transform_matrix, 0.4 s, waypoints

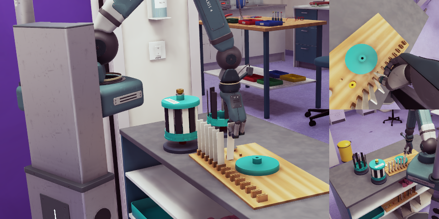R 361 -246 153, 30 52 -80, -40 -69 -60, 0, tips 17 48 121, 21 56 98, 4 59 103. Base. Camera -900 -1119 628, 71 65 -25, 66 -75 -6
matrix: 0.864 -0.402 0.304 0.361 -0.504 -0.690 0.519 -0.246 0.001 -0.602 -0.799 0.153; gripper: 0.000; thumb: 0.017 0.048 0.121; index: 0.021 0.056 0.098; middle: 0.004 0.059 0.103
base: 0.000 0.000 0.000

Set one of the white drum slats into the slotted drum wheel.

matrix: 0.936 -0.282 0.210 0.503 -0.352 -0.747 0.564 -0.179 -0.002 -0.602 -0.799 0.173; thumb: 0.018 0.053 0.119
